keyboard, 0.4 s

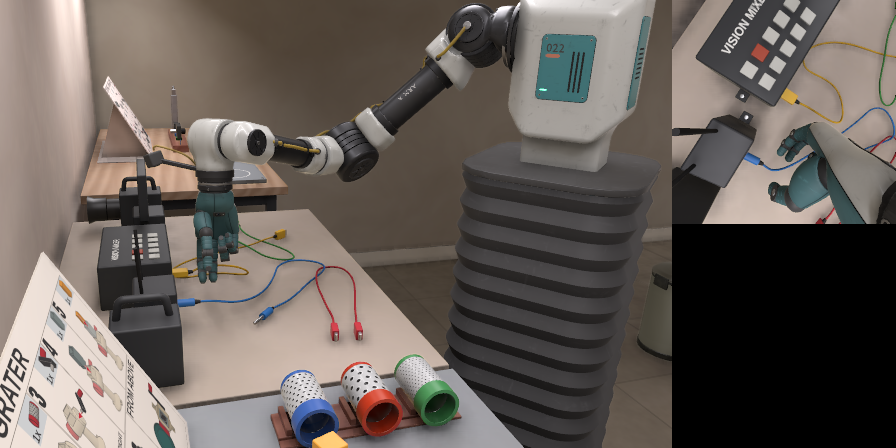R -205 409 959, 13 71 -69, -15 71 69, 37, tips 15 21 124, 24 73 125, 6 73 125, -10 40 66, -21 39 60. Base. Camera 503, 1 32 95, 100 -4 0

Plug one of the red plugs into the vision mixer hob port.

> d7 r8 w3
